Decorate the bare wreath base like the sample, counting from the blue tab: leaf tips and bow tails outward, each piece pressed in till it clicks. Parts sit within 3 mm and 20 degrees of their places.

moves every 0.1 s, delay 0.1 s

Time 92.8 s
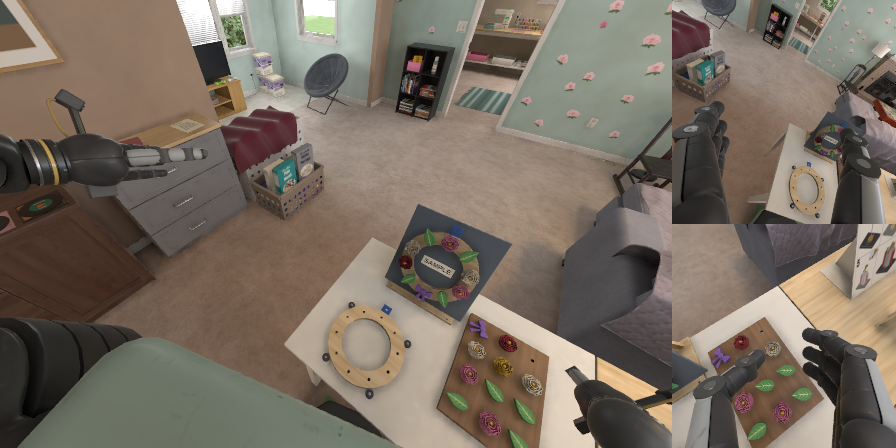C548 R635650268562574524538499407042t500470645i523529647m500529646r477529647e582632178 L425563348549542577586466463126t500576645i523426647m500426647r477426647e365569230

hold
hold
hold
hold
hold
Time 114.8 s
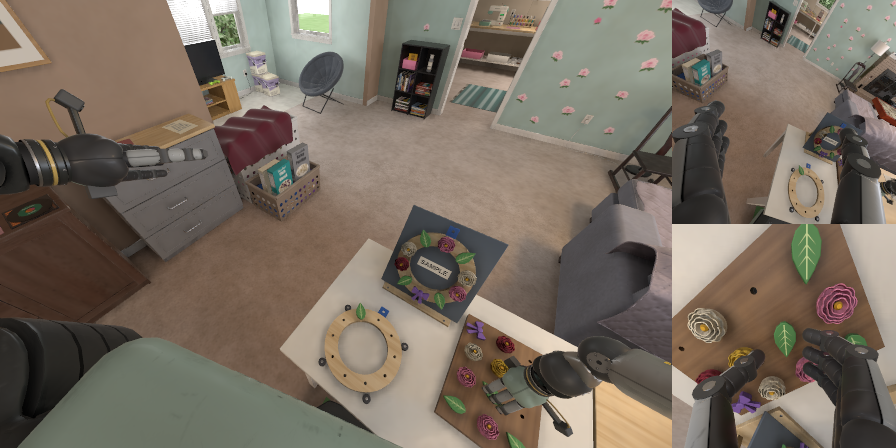C548 R615697278500600501409500458043t500469645i523529646m500529647r477529647e643580225 L425563348549542576586466463126t500576645i523426647m500426647r477426647e365568231

R500507499
R500505499
hold
R500502499
hold
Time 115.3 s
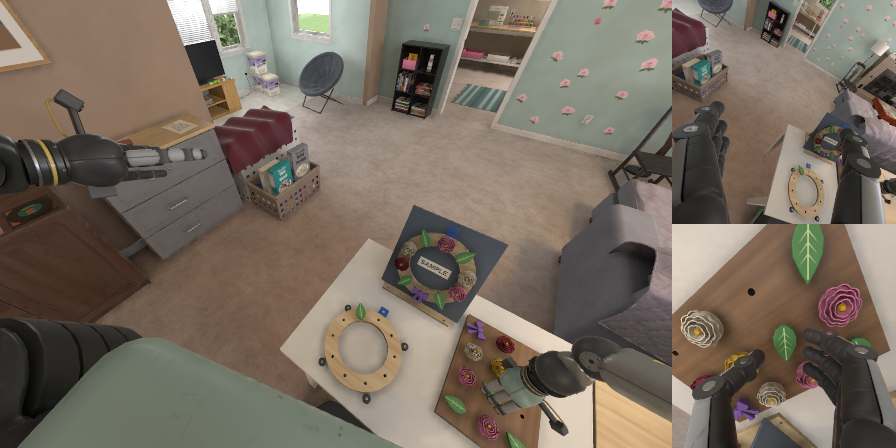C548 R615700278500600500409500458043t500469645i523529646m500529647r477529647e642582227 L425563348549542576586466463126t500576645i523426647m500426647r477426647e365569231

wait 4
R499501499
hold
hold
R500502500
R500509500e499501505
R499516499e498504506
R499517499e498505505
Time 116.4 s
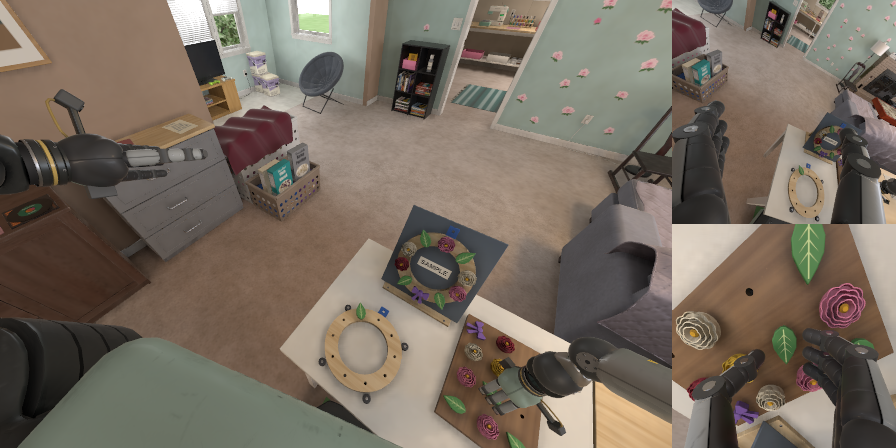C548 R614702278500600500409500458043t500469645i523529646m500529647r477529647e642583228 L425563348549542576586466463126t500576645i523426647m500426647r477426647e365569231

R500515499
R499511500
R499507499
R500504499
hold
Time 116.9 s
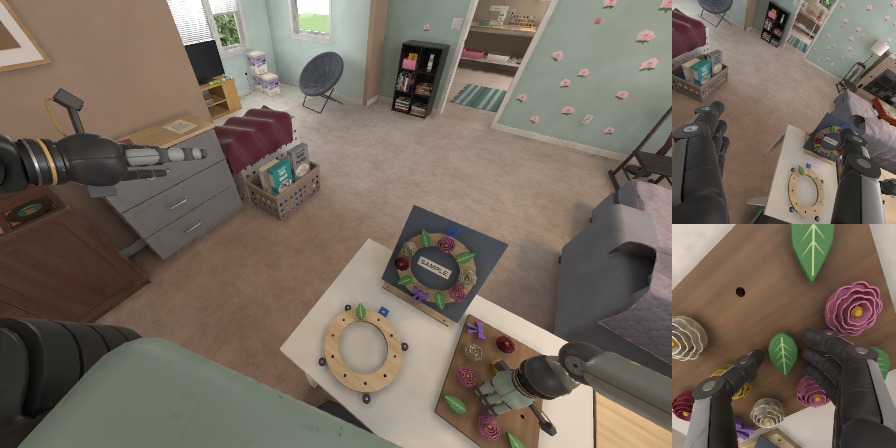C548 R614708278500600500409500458043t500469645i523529646m500529647r477529647e640586230 L425563348549542576586466463126t500576645i523426647m500426647r477426647e365568231

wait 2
Rt500503500i500497500m500496499r500496500
Rt500505500i500496500m500494499r500495500
Ri500496500r500495500
Rt500505500i500496500m500496500r500495500
Rt500505500i500496500m500496500r500495500
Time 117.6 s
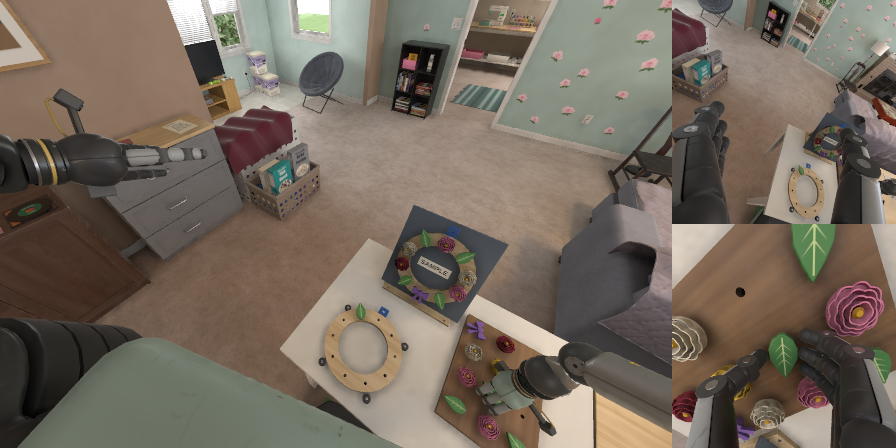C548 R614708278500600500409500458034t500472645i523526646m500524646r477525647e640586230 L425563348549542576586466463126t500576645i523426647m500426647r477426647e365568231

Rt500505500i500496500m500496500r500495500
Rt500499500i500496500m500501500r500495500
Rt500499500i500496500m500501500r500495500
Ri500496501r500495500
Ri500496501r500495500
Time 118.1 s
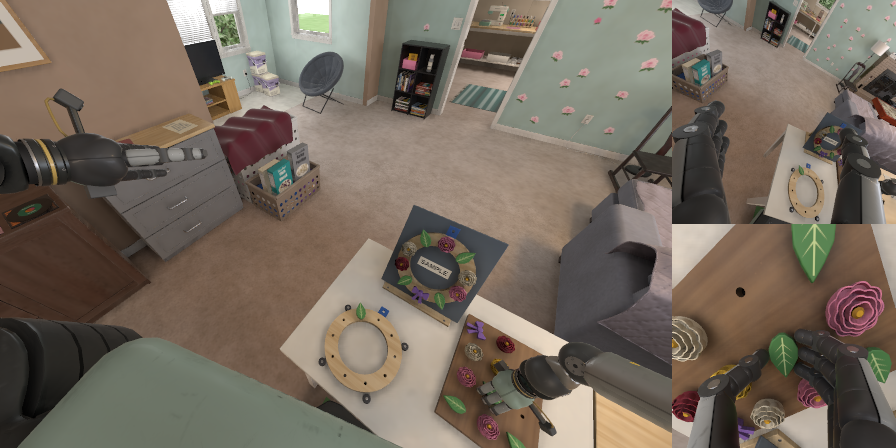C548 R614708278500600500409500458033t500474645i523520646m500524647r477518647e640586230 L425563348549542576586466463126t500576645i523426647m500426647r477426647e365568231

Ri500495500r500495500
Ri500494500r500495500
Ri500494500r500500499
Rt500508498i500497499m500497499r500497499
Rt500521493i500492496m500490497r500491496
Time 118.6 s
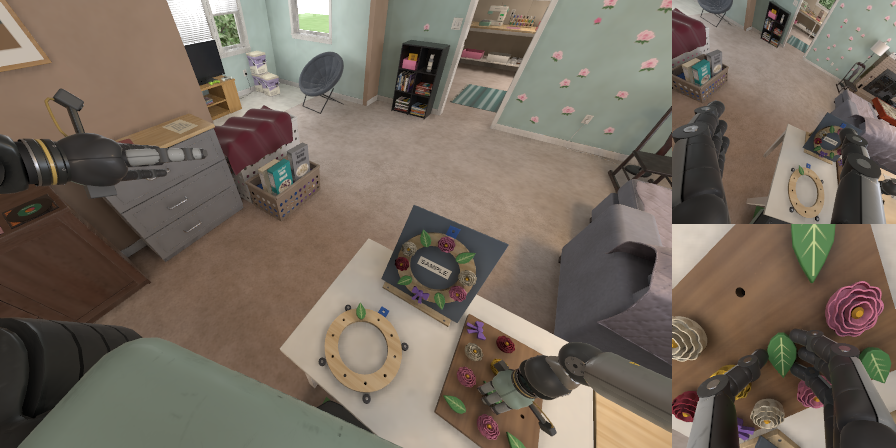C548 R614708278500600500409500458034t500473645i523515648m500524647r477514647e640586230 L425563348549542576586466463126t500576645i523426647m500426647r477426647e365568231

Rt500526489i500489494m500487496r500487495
Rt500523491
Ri500487495m500488497r500486495
R500497499t500522491m500487496
R500491499t500523490r500485494
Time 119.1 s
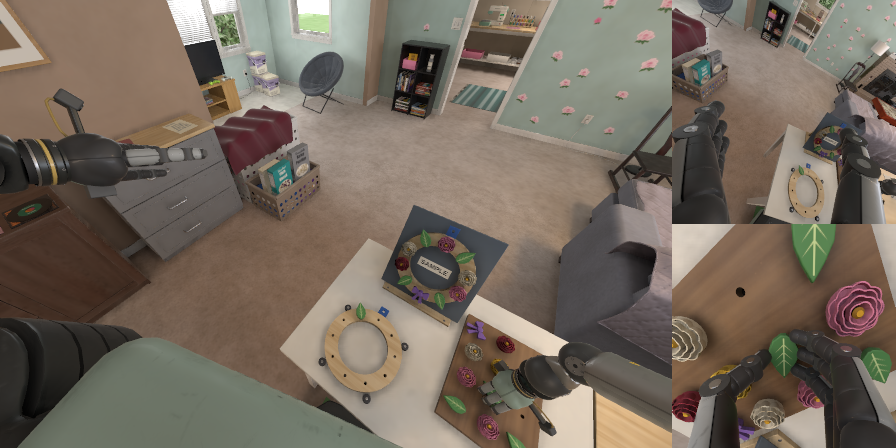C548 R614708278500600500409500458028t500477644i523515646m500522646r477514647e640586230 L425563348549542576586466463126t500576645i523426647m500426647r477426647e365568231

R500484500501500501500
R500478499502500502500t500524490i500486495m500486496
R497476499505499503500t500525490r500484494
R492479500508497504500t500525489r500484493
R481485502511493506500t500526489i500485494m500485495
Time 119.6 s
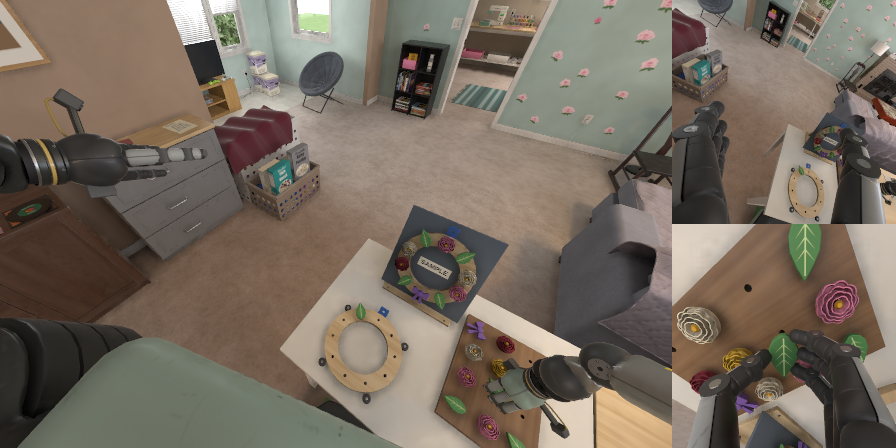C548 R613697278497600505410499457027t500477644i523515646m500522646r477513647e643580224 L425563348549542576586466463126t500576645i523426647m500426647r477426647e365568231

R467493505512488508500t500527488r500483493
R455499508510484508500t500528487i500484494m500484495r500482492
R447501510507481506500t500531485i500483493m500482494r500481491
R443501512504479504500e495512525
R442501512502478502500r500481492e491514537
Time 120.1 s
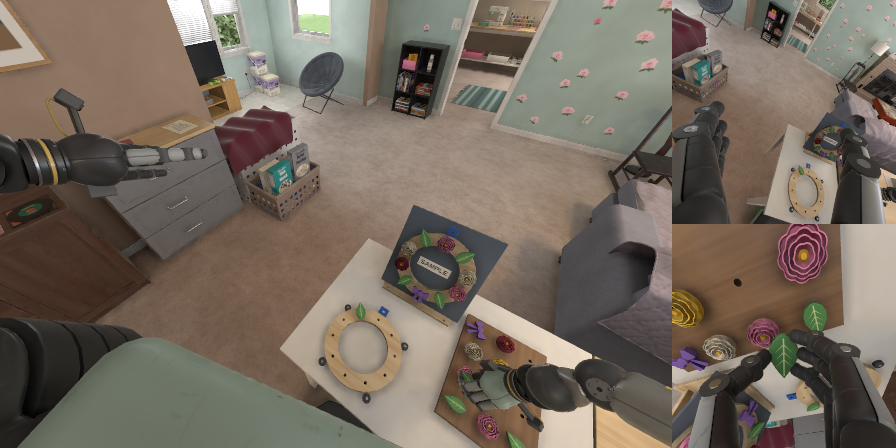C548 R591694283481597518425498434027t500477644i523515646m500522646r477513646e643581220 L425563348549542576586466463126t500576645i523426647m500426647r477426647e365568231

R441501512500478500500m500483494
R441501511500479500500
R442500512500479501500
R442500512500479503500
R443501512500479503500e472513548
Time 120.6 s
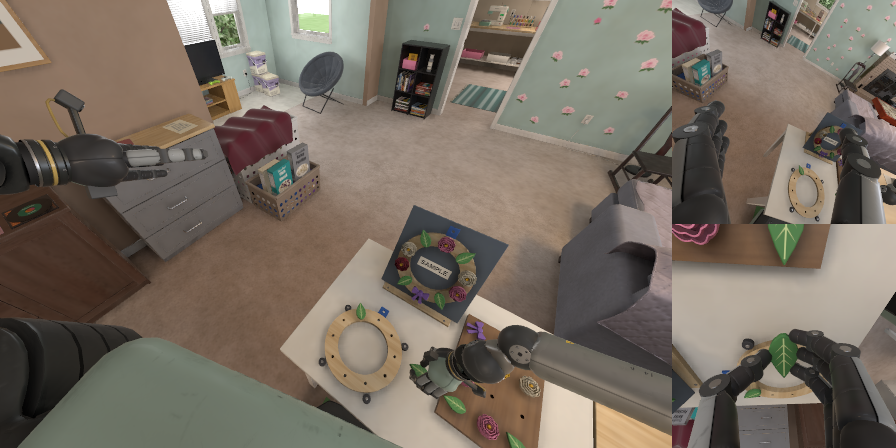C548 R559695289474596510457497410027t500477644i523515646m500522646r477513647e635591243 L425563348549542576586466463126t500576645i523426647m500426647r477426647e365569231

R442501512501478502500e467511549
R442500512501478501500e462510548
R442501511501479500500e455509548
R441501512501479496500
R441500512502479492500
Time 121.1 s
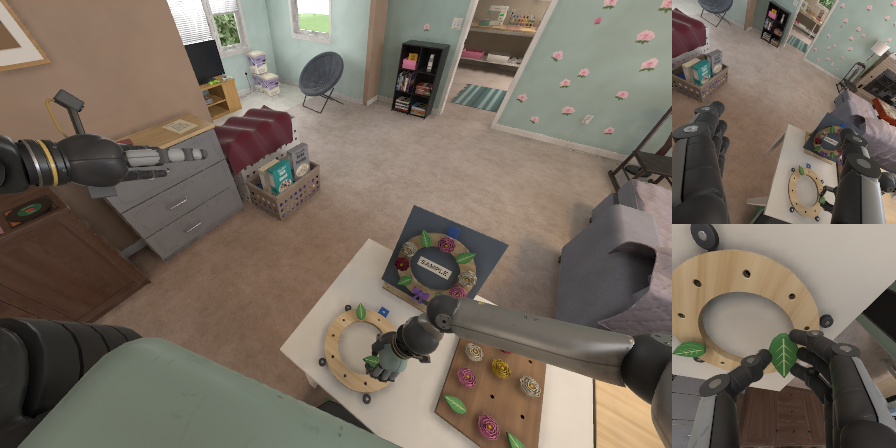C548 R527695295471596499497498400027t500477644i523515646m500522646r477513647e615597268 L425563348549542576586466463126t500576645i523426647m500426647r477426647e365569230

R444500511503480488500
R448500510504481486500
R460503507504486486500
R473508504504491487500
R487513501503495491500
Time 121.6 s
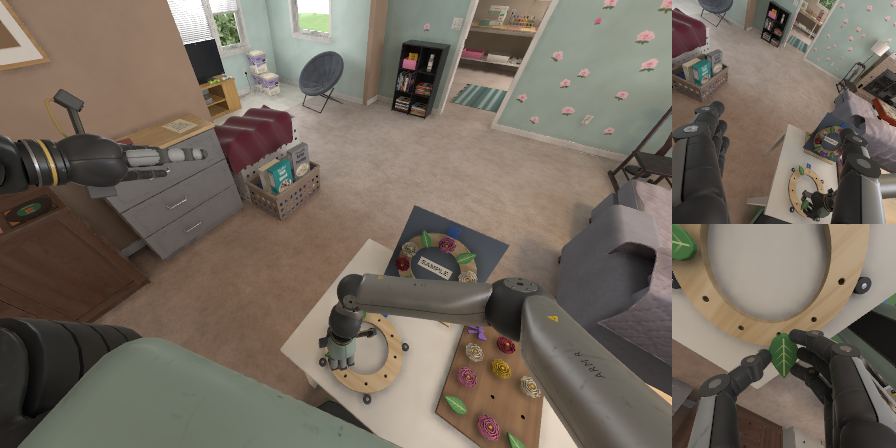C548 R501696300494600498529500404027t500477644i523515646m500522646r477513647e576598290 L425563347549542576586466463126t500576645i523426647m500426647r477426647e366568230

R495515499
R500515499
R502511500501500500500
R501508499
hold
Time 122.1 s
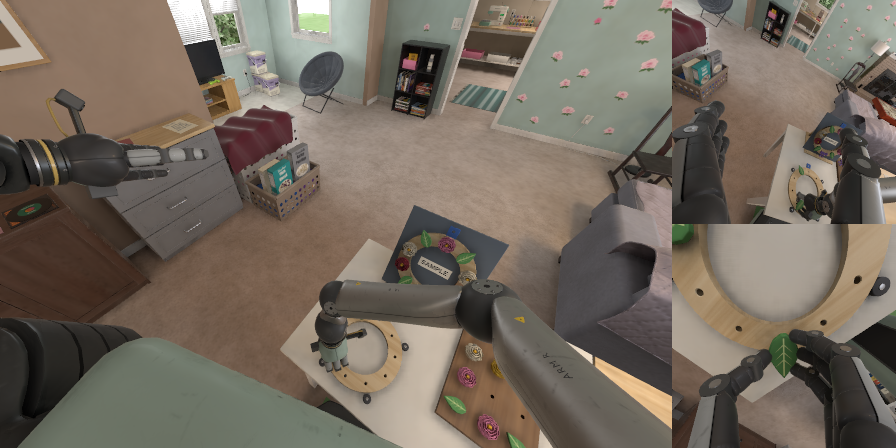C548 R499702301500600500532500405027t500477644i523515646m500522646r477513647e565600290 L426563348549542576586466463126t500576645i523426647m500426647r477426647e365568230

R499502499
R500501499
hold
hold
Rt500530486m500482494r500481491
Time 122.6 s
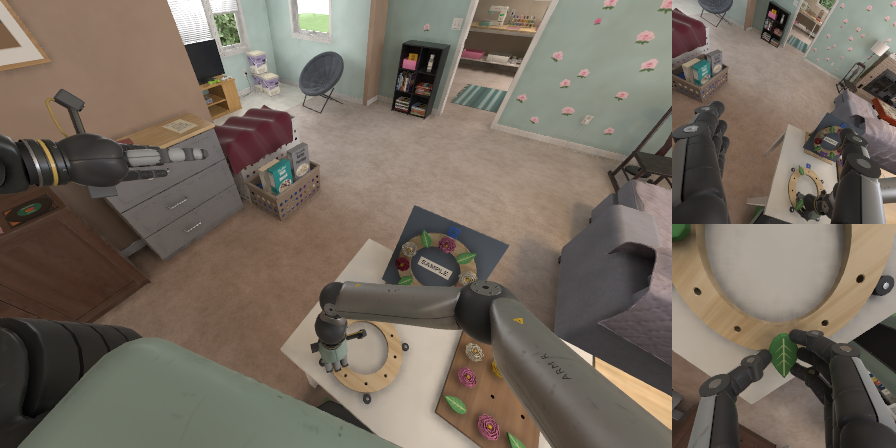C548 R499703301500600500532500405027t500477644i523515646m500522646r477513647e565600290 L426563348549542576586466463126t500576645i523426647m500426647r477426647e366568230

hold
R500501499
R500502499500498500500
R500504500500496500500
R500505500500496500500
R500505500500497500500
R500506499
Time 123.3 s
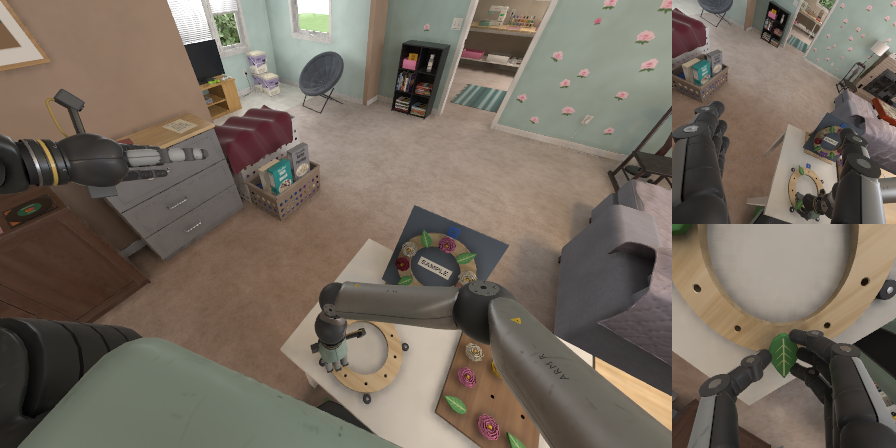C548 R499704301500600500536500407027t500477644i523515646m500522646r477513646e564600290 L425563348549542576586466463126t500576645i523426647m500426647r477426647e366568230

R500506499
R501506499
R501505499
R501504499
hold
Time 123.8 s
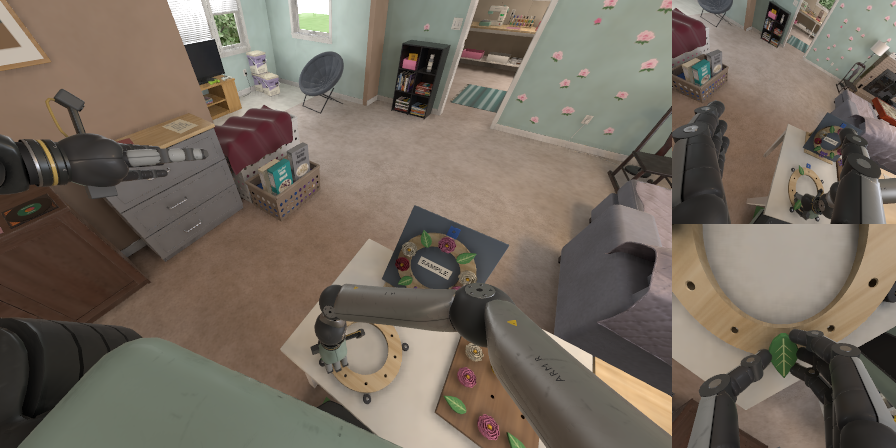C548 R498707301500600500537500407027t500477644i523515646m500522646r477513646e563601289 L426563348549542576586466463126t500576645i523426647m500426647r477426647e366568230

hold
hold
R500506499
R500511499
R500514498
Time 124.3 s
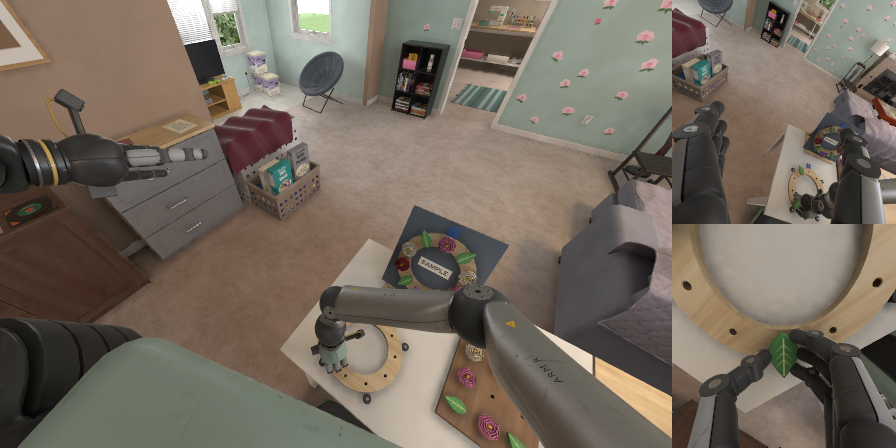C548 R498709301500600500537500407027t500477644i523515646m500522646r477513646e562602289 L426563348549542576586466463126t500576645i523426647m500426647r477426647e366568230

R501516498
R501517498t500531485m500484495r500483493
hold
R501510498
R501504498
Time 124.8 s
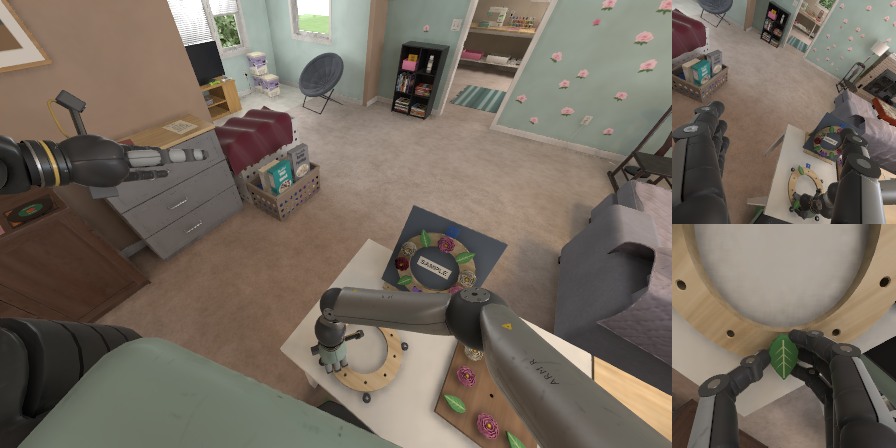C548 R498710302500600500537500407027t500477644i523514645m500521645r477513646e561603290 L425563348549542577586466463126t500576645i523426647m500426647r477426647e365569231

R501500498
R501496498
R501495498
R501496499
R501498499
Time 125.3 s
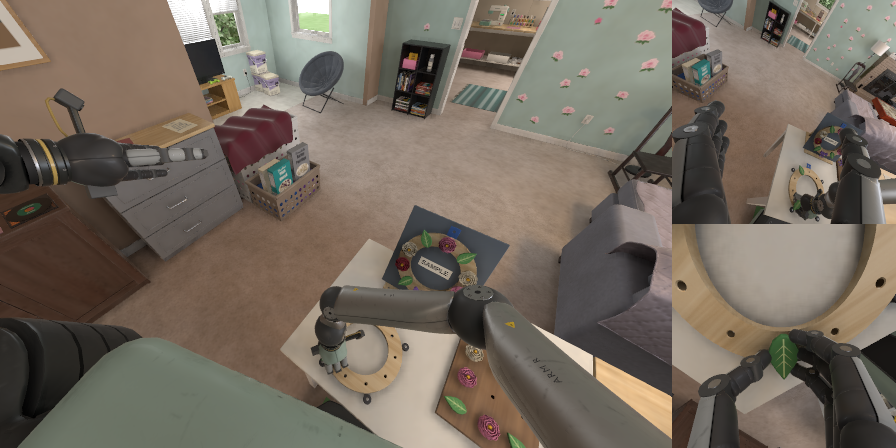C548 R498708301500600499537499407027t500477644i523515646m500522646r477513646e562602289 L426563347549542576586466463126t500576645i523426647m500426647r477426647e366568230

R500499499
hold
hold
R500502499t500524490i500487495m500487496r500486495
R500504499t500508498i500495499m500496499r500495499
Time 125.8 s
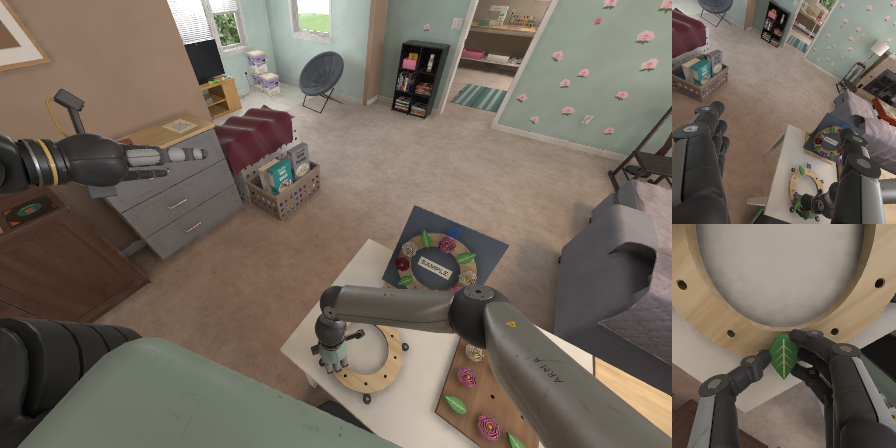C548 R498708301500600499537499407027t500477644i523515646m500522646r477513646e563602289 L425563348549542576586466463126t500576645i523426647m500426647r477426647e366568230

R501504498t500499500i500501500m500501500r500501500
hold
R501501499i500501500m500501500r500501500
Rt500500499i500501500m500501500r500501500
Rt500498500i500503500m500503500r500503500
Rt500497500i500504500m500504500r500504500
Rt500497500i500504500m500503500
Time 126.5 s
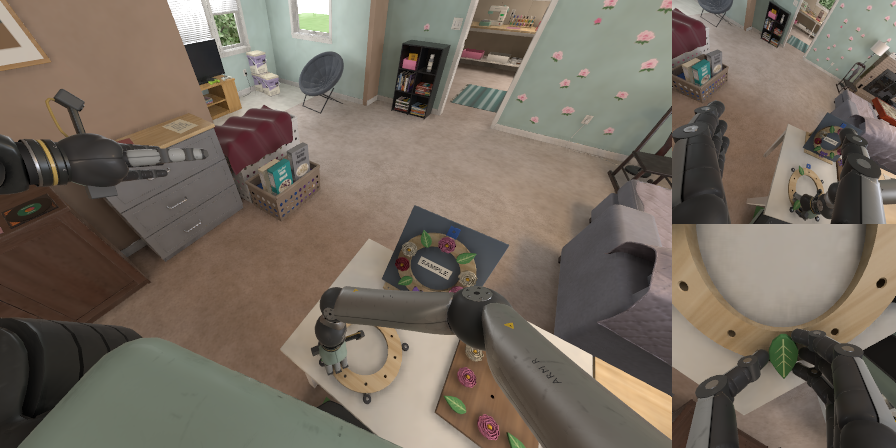C548 R498709301500600500537500407034t500473644i523518647m500525646r477517647e562603289 L425563348549542576586466463126t500576645i523426647m500426647r477426647e366568230

Ri500504500m500501500r500503500
R501501499i500506500m500499500r500506500
Rt500500501r500507500
Rt500501501i500504500
R501501499
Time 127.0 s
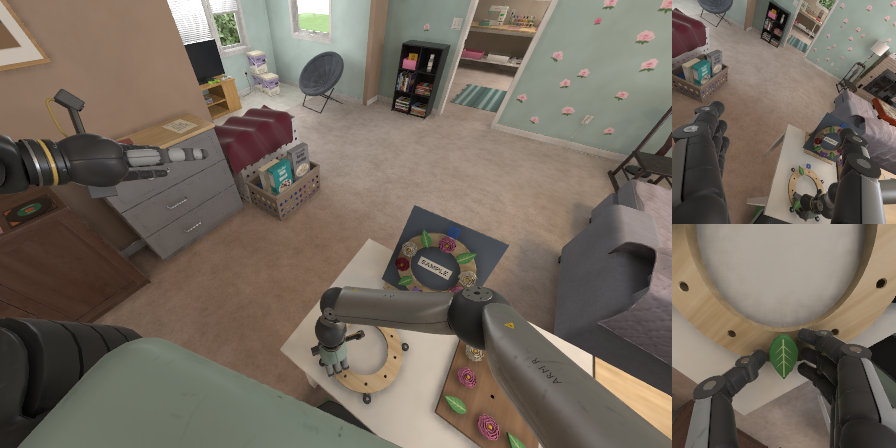C548 R498709301500600500537500407038t500471644i523525647m500526646r477524647e562603289 L426563348549542576586466463126t500576645i523426647m500426647r477426647e366568230

hold
Rr500501500
R501497499t500497500i500503500m500503500r500504500
R501491499
R500484499501500501500i500503500
R500477499501500502500r500501500
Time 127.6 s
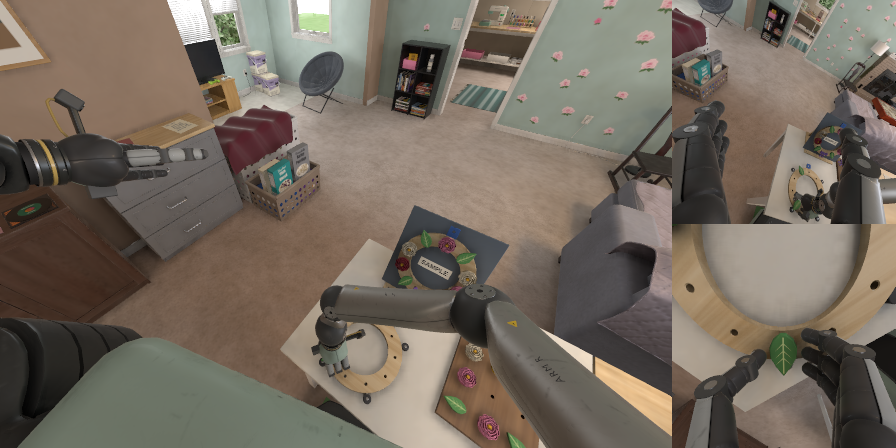C548 R499707301500600500537500407041t500470645i523528647m500528646r477529647e563602289 L426563348549542576586466463126t500576645i523426647m500426647r477426647e366568230

R504474498501501505500
R510477496501503509500
R521483492502505512500
R534492487503509514500
R546498482503513514500
